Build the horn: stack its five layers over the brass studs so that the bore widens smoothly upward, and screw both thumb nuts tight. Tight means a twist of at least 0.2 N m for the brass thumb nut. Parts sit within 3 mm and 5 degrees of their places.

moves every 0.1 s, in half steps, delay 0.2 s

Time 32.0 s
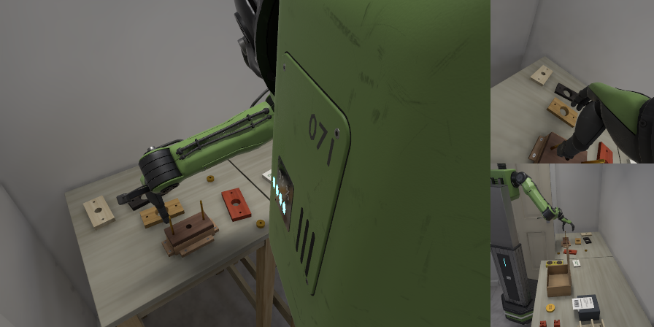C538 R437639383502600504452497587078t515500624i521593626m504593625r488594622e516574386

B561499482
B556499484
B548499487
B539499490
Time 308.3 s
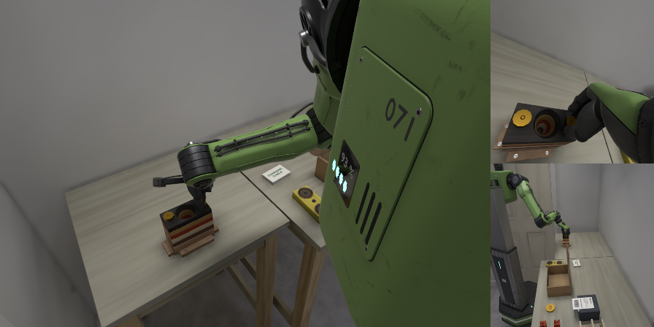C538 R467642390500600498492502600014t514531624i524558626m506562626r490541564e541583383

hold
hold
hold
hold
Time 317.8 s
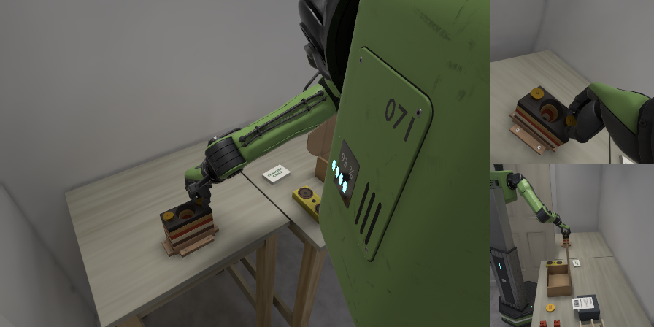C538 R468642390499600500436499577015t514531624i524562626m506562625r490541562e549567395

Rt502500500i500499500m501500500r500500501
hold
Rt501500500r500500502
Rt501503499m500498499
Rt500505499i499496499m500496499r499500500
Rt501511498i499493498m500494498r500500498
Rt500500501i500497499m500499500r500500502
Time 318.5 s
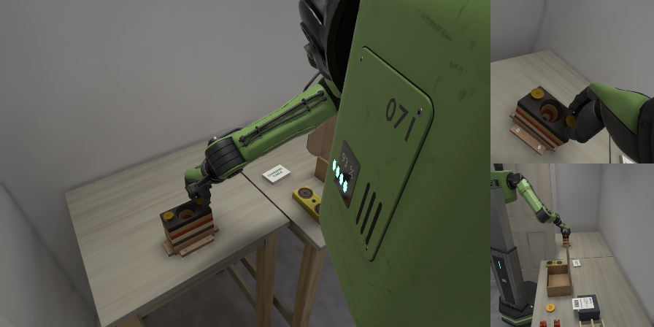C538 R467642390499600500436499577018t515530624i524563626m506563625r490541564e549567395

Rt502507498i499494498m500496498r500500501
Rt503514495i498490497m499492497r500500498
Rt503520493i498487496m499489496r500500497
R498502499500502500500t503518494r500500497
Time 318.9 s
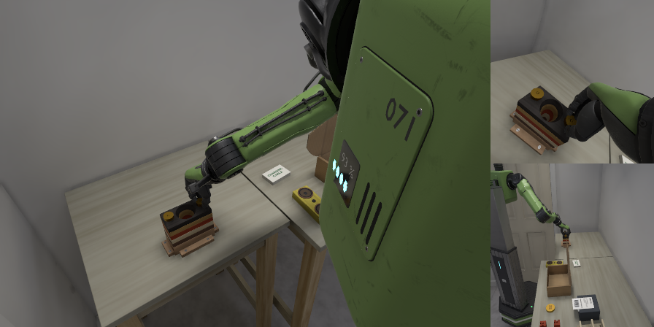C538 R468642390500600500436499577012t514534624i524561625m506561625r490541565e549567395

R499502497500508500500m500492497r500500497
R498502496498516499500
R496502495498522499500t504517494m500492497r500501497
R493502496498522499500t505516494i497487496r500501497
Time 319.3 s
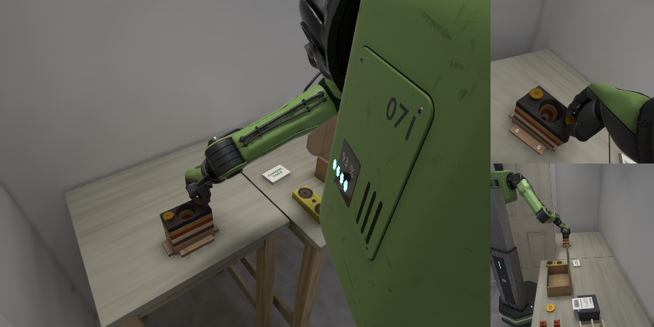C538 R468642390500600500440500580007t512536623i525561625m505557623r490541560e549569394

R492502497498516499500
R491504499500510500500r500501498
R491504499499506502500i496485496m501494498
Rr500501499
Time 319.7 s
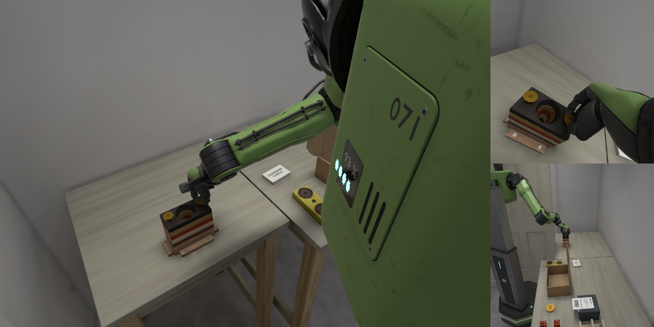C538 R468642390501600500451500587005t511539622i526562626m505556623r490542557e548573391

R489504498500502500500t505514495
Rt505512496i495485495
Rt505508498i495486495m500495497
R489508502499500502500t506503501m500494496
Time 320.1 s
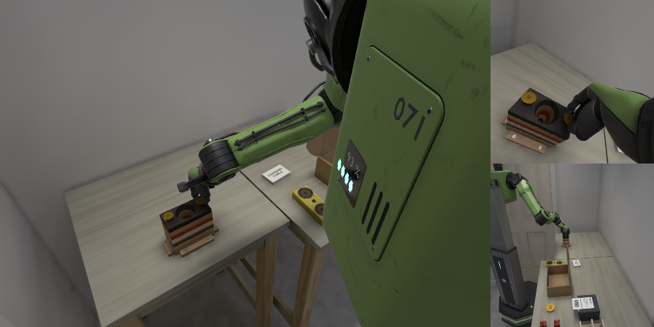C538 R469641390501600500454500589001t511544620i527564627m506556625r490543556e548573391

hold
Rt506503501i496481495
Rt505503500i496484496
Rt502501500i498493498m500496498
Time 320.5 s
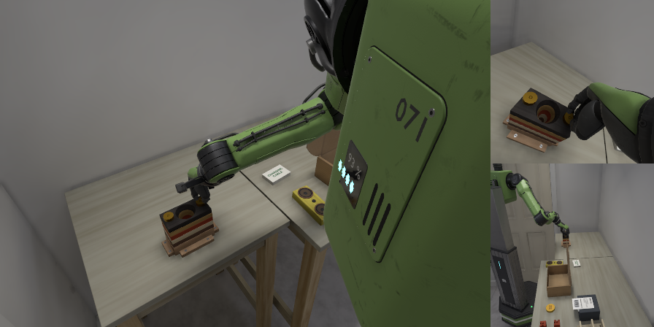C538 R469641389501600500454501589002t510546619i527568628m505560626r490543556e548574390

Rt500499500i499500500m500499500
Rt500498500i499501499m500501500
Rt500497501i499502500m501502500
Rt500495501i499503499m501503499
Rt503482505i499507498m501511499r500499504
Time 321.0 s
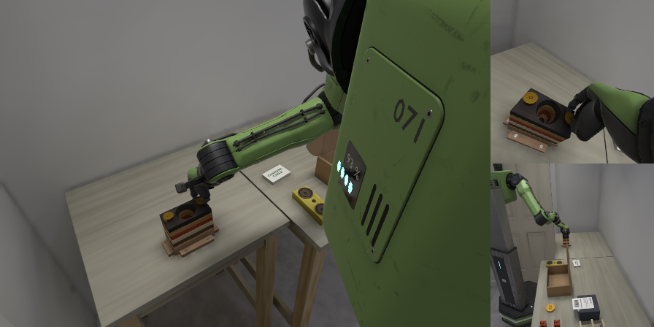C538 R469641389501600500454501589006t509545618i526571628m504563627r490543556e548574390

Rt504473507i498506498m501514499r500498506
Rt505467507i498502499m502512499r500497507
Rt507464507i499498500m502503500r500499505
Rt505490501m501498500r500500504
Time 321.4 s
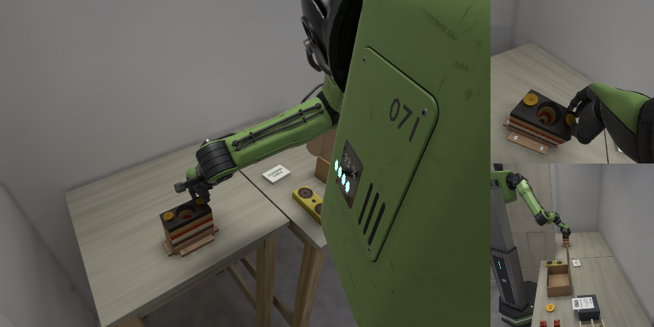C538 R468642389500600499454501589037t511524623i524577625m505576625r490541562e547574390

R500498500t502505500i500498500
R500494500t501510500
R500476500503500502500t500507500m500499500r500500501
R501458498506500502500
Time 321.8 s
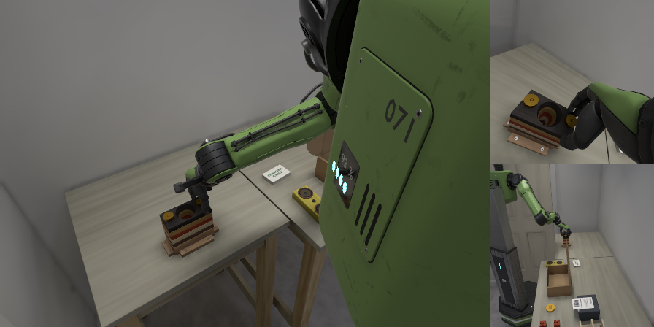C538 R467641390500600500454500589042t515517624i524574626m506574625r490541565e547573391

R499456497506500502500
R501468498505500503500
R500482500
hold
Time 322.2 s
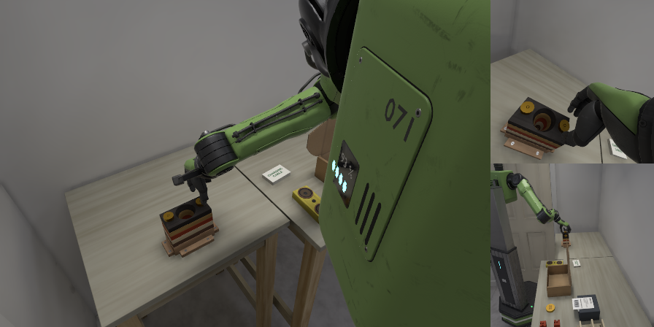C538 R467633390498600504454496589039t515520624i524574626m506574625r490540566e546568395

hold
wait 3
R500498500
hold
hold
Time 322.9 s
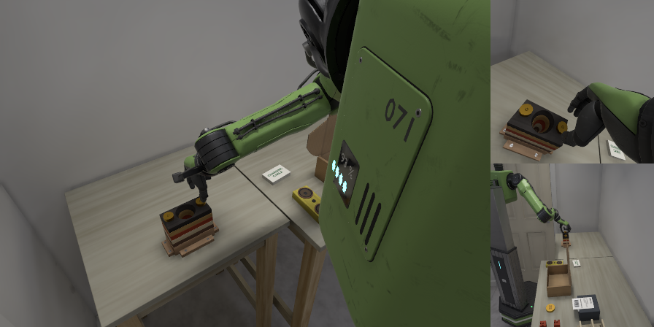C538 R467632390498600504454495589039t515520624i524574626m506574625r490540566e546568396

R500504500500482500500t500501500i500498500m500499500
R500510500500460500500t500504499i500497499m500498499r500500499
R502514501497442501500t499500500i500499500m500500501r500499500
R502514501494430498500t499500500m500499500
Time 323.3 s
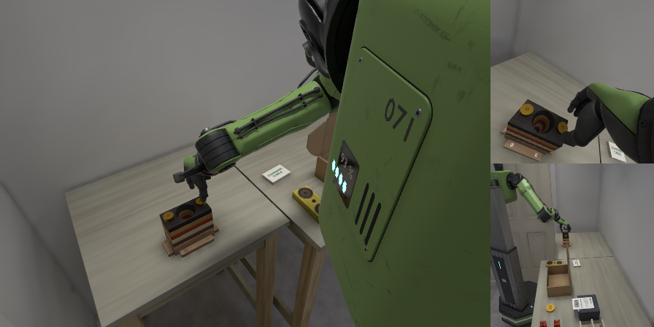C538 R467633390497600504445495584037t515520624i524573626m506573625r490540566e547562400

R500516500496424492500t500499500
R498520499498426489500
R498520499500436493500r500501500
R498518499499450497500
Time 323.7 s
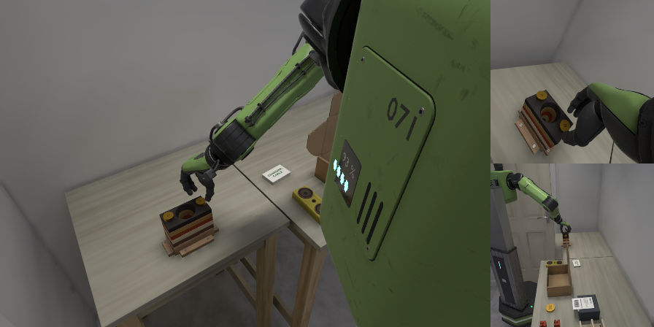C538 R467636390500600501410500545036t515521624i524572626m506572625r490540566e539542411

R500516500499470502500
R502516501498486503500t500502500i500498500m500498500
R500512500497496505500t500504500i500497500
R500510500t500502500i500498500m500499500
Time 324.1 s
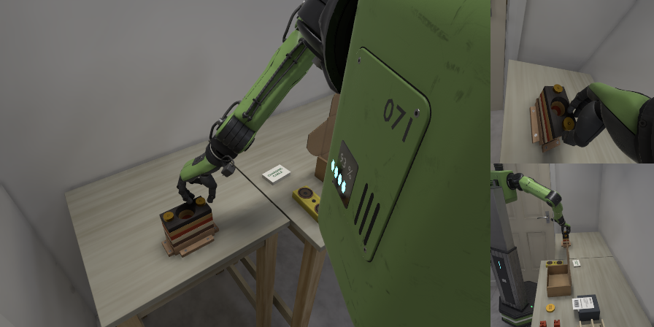C538 R467640390502600501401502514036t515521624i524572626m506572625r490540566e539541411

Rt500505499i500497499m500498499r500500499
Rt500499500i500501500m500500501r500499500
Ri500501500
Rm500501501
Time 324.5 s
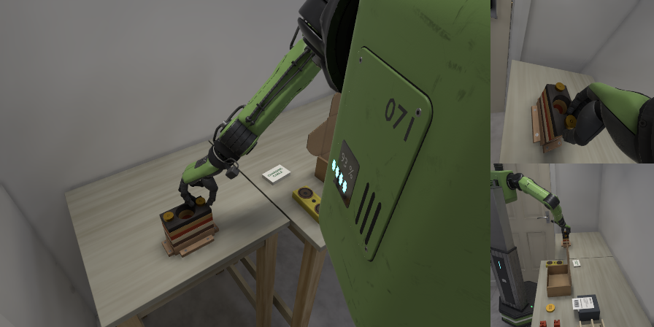C538 R467642390500600500401500513028t515525624i524569625m506569625r490540566e541544410

hold
Rt500504500i500495500m500494499r500501500
hold
Ri500495500m500495500
Rt500503500i500497500
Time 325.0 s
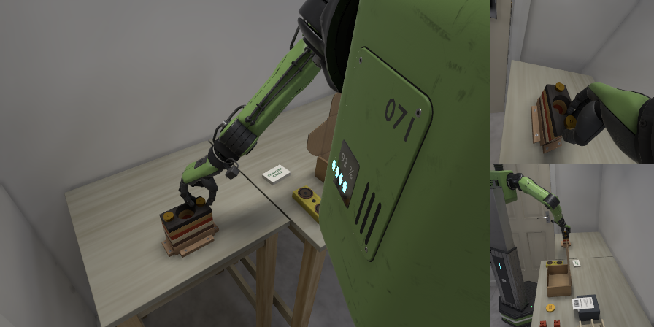C538 R467642390500600500401500513025t515526624i524567625m506566625r490540566e541544410

Rm500499500
Rt501510498i499495499m500495498r500500498
Rt501516495i499491497m500491496r500500497
Rr500500497
Rt501513496i499493498m499493497r500500497
R499500497500508500500t500511497i499494499m499493498r500500497
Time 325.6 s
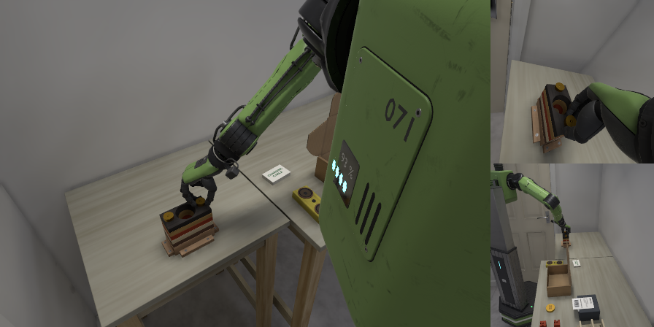C538 R467642390500600500401500513018t516530624i524563625m507563625r490541563e541544410

R501500498500520500500m500494498r500500497
R500500500500530500500t500508498i499496499m500495499r500501497
R500500500502536501500t500503499i499498499m500497499r500501497
R500500500502532501500t501502500i499500500m500498500
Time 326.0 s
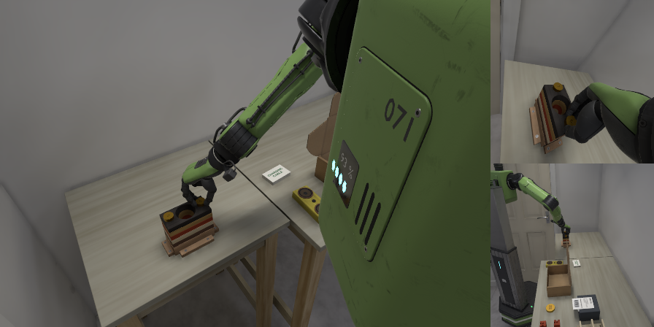C538 R467642390499600500404499526015t515531623i524561625m506563625r490541560e544547408

R502500501500522500500t502502500r500501500
R502500501500514500500m500497499r500500501
R500502500500508500500r500500502
R500502500500504500500t500502500r500499502
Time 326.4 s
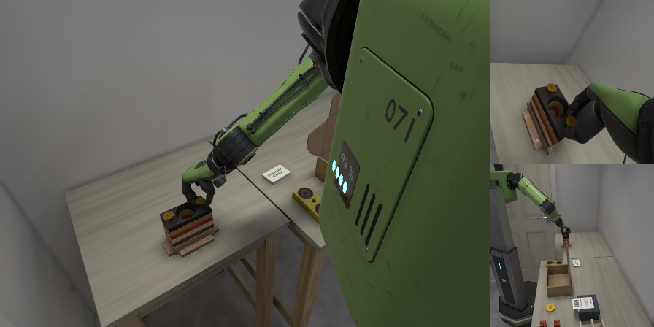C538 R467642390499600500410499544018t515530624i523562625m507564626r490542558e546553405

R501500498500502500500t500501500i500501500m500499500r500499503
R501500498500502500500t499500500i500499500m500498500
Rt500499500m500499500r500500502
Ri500499500r500500502
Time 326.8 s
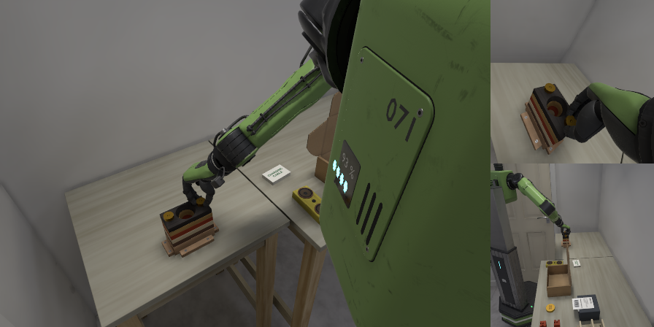C538 R467642390499600500411499546018t515530624i524563625m506563625r490541561e547554404

Ri500501500m500501500
Rr500500502
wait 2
Rt500498501i500502500m500502500
R500500500t500494501i500506500m500506500r500499501
Rt500493500i500508500m500507500r500499502
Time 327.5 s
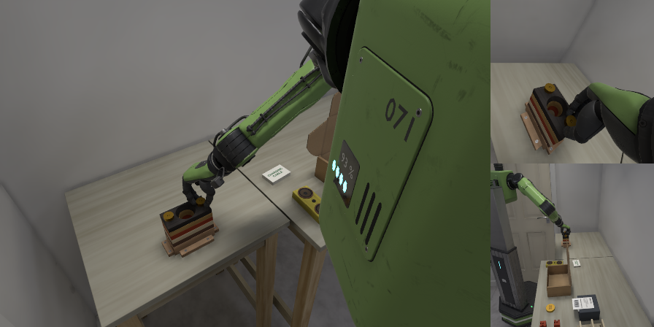C538 R467642390499600500411499546019t515529624i524564626m506564626r490541564e547554404

Rt500493500
Rt500494500
Rt500495500
hold
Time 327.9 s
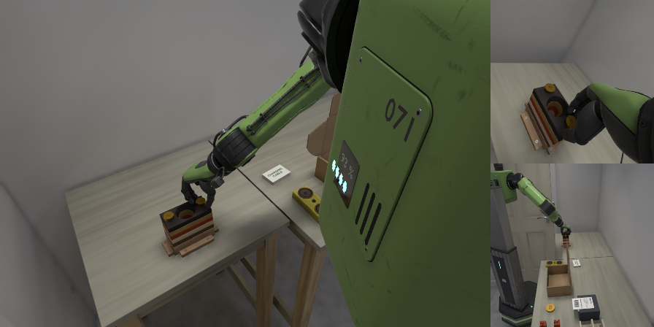C538 R467642390499600500411499546033t515523624i524571626m506572626r490540566e547554404

hold
R500494500
R500484500
R498470499501500498500t500501500
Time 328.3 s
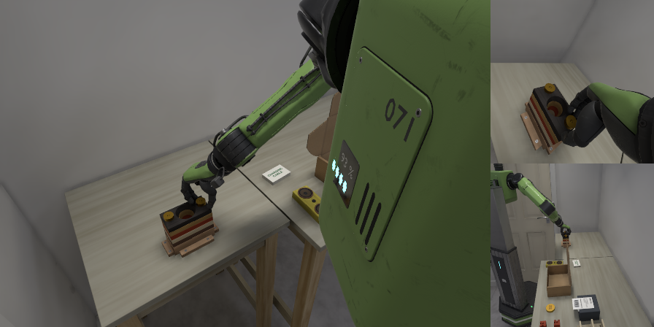C538 R467642390499600500411499546037t515519624i524572626m506572626r490540566e547553405

R498462499499502497500t500502500
R500468500499502497500
R500480500
R501490498501500498500t500501500
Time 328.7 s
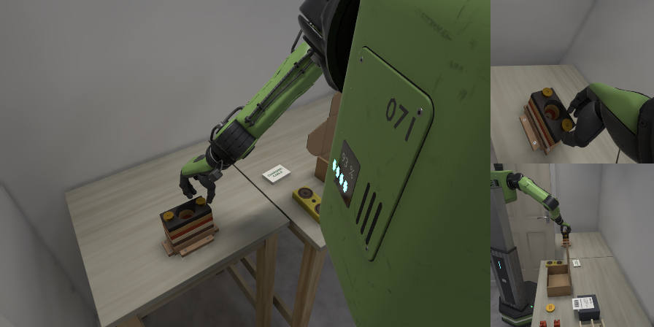C538 R467635390500600500412500547037t515520624i524572626m506572626r490540566e538541411

hold
hold
hold
B501500502
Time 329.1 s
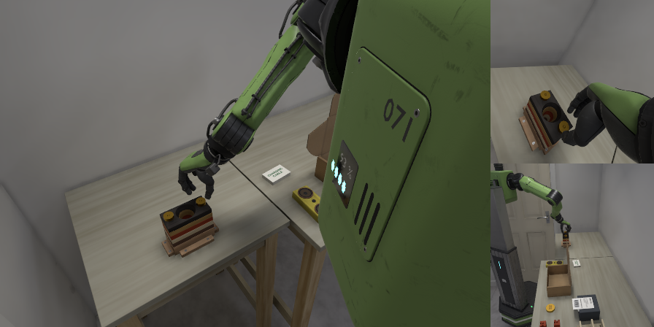C538 R467633390501600501412501547036t515521624i524572626m506572626r490540566e535538412

B505500513
B510500529
B514501541
R492500497 B515501542
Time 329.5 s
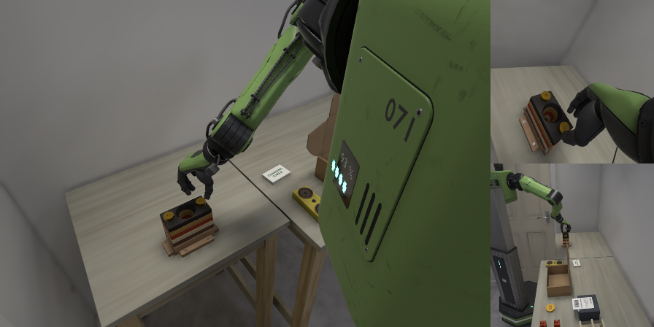C538 R464633388501600501411501545035t515521624i524572626m506572626r490540566e528538411

B511500530
B505500512
R511498502
hold
